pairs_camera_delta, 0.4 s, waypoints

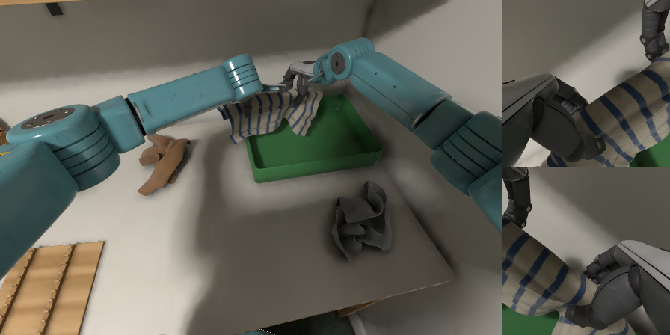R 112 -199 682, -20 51 83, -30 -84 45, 35, tips 16 22 124, 21 71 125, 4 72 126. L -19 -165 656, 10 44 89, 31 84 -45, 35, tips 14 -23 124, 21 -72 125, 4 -73 125. Base. Head 0 52. Camera 596, 0 -62 -78

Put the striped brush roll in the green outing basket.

R: position x=+0 y=+0 z=+0 rotation rx=-0.1 ry=+0.0 rz=+0.0 grip=-15 thumb thumb_x=+1 thumb_y=+14 thumb_z=-3 index index_x=+0 index_y=-8 index_z=-1 middle middle_x=+0 middle_y=-5 middle_z=-1 | L: position x=+0 y=+0 z=+0 rotation rx=+0.1 ry=-0.1 rz=+0.0 grip=-15 thumb thumb_x=+2 thumb_y=-12 thumb_z=-2 index index_x=+0 index_y=+8 index_z=-2 middle middle_x=+0 middle_y=+5 middle_z=-1 | base forward=+13 left=-10 turn_left=-1.5
